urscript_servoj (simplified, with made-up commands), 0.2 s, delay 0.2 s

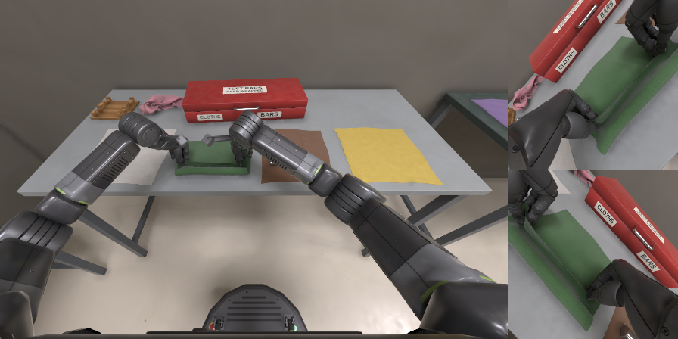R joints 60 3 -59 76 30 -82 42, 547 57 883, -11 -3 -99, 96 26 -11, 0, tips 13 43 125, 18 52 126, 4 50 127, -12 47 121, -28 49 110. L joints 48 42 -42 93 50 -76 18, 543 256 883, -12 3 -99, -96 25 12, 0, tips 14 -43 125, 22 -51 126, 3 -50 126, -13 -47 122, -28 -49 109. Torso joints 309. Base. Head 0 49. Camera 85 2 1396, 64 0 -77, 0 -100 0
right: servoj([1.0397, 0.0510, -1.0375, 1.3180, 0.5190, -1.4393, 0.7268])
right: rq_move(255)
right: set_thumb([0.013, 0.043, 0.125])
right: set_index([0.018, 0.052, 0.126])
right: set_middle([0.004, 0.050, 0.127])
right: set_ring([-0.012, 0.047, 0.121])
right: set_little([-0.028, 0.049, 0.110])
left: servoj([0.8320, 0.7402, -0.7284, 1.6163, 0.8661, -1.3201, 0.3086])
left: rq_move(255)
left: set_thumb([0.014, -0.043, 0.125])
left: set_index([0.022, -0.051, 0.126])
left: set_middle([0.003, -0.050, 0.126])
left: set_ring([-0.013, -0.047, 0.122])
left: set_little([-0.028, -0.049, 0.109])
set_torso([0.309])
set_base([0.000, 0.000, 0.0000])
set_head([0.0002, 0.8490])

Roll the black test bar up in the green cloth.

right: servoj([1.0158, 0.0762, -1.0510, 1.3568, 0.4389, -1.3565, 0.7583])
right: set_thumb([0.015, 0.040, 0.124])
right: set_index([0.021, 0.053, 0.126])
right: set_middle([0.005, 0.054, 0.125])
right: set_ring([-0.012, 0.053, 0.122])
right: set_little([-0.027, 0.055, 0.109])
left: servoj([0.7934, 0.7477, -0.7080, 1.6346, 0.8177, -1.2120, 0.3153])
left: rq_move(251)
left: set_thumb([0.016, -0.039, 0.124])
left: set_index([0.021, -0.054, 0.125])
left: set_middle([0.004, -0.055, 0.126])
left: set_ring([-0.013, -0.054, 0.122])
left: set_little([-0.028, -0.055, 0.109])
set_base([0.000, 0.000, 0.0001])
